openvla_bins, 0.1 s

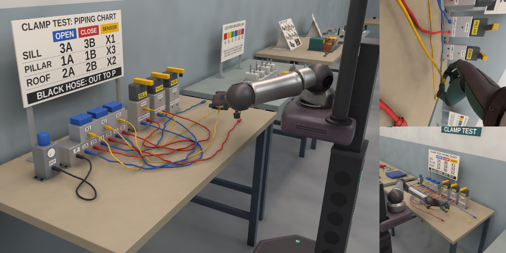R 146 -89 1907, 5 30 95, -99 -13 9, 3, tips 18 34 106, 19 59 108, 6 45 62, -10 43 55, -22 42 51. Base. Camera 671, 2 -93 -37

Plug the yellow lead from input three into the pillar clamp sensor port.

117 122 128 133 114 129 0 129 129 127 128 126 127 128 128 128 128 128 128 128 128 128 128 128 128
